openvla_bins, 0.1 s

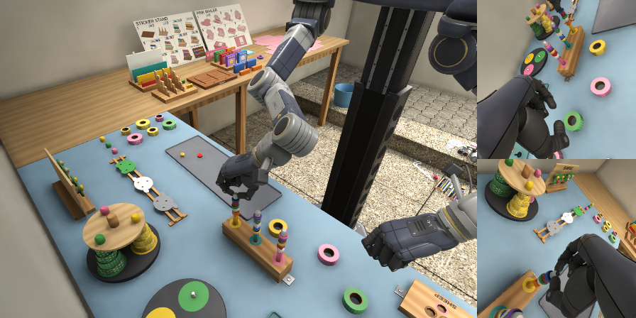R -7 92 692, -3 78 62, -91 -28 32, 2, tips 18 34 106, 18 57 108, 6 45 62, -10 43 56, -22 42 51. L 296 199 562, -3 78 62, 99 9 -7, 11, tips 18 -29 106, 17 -65 108, 7 -44 74, -10 -40 66, -22 -39 60. Base. Camera 1444, 0 -79 -62

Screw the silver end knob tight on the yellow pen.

128 128 128 128 128 128 12 128 127 128 128 129 127 128 128 128 128 128 128 128 128 128 128 128 128 128 128 128 29 128 128 128 128 128 128 128 128 128 128 128 128 128 128 128 128 128 128
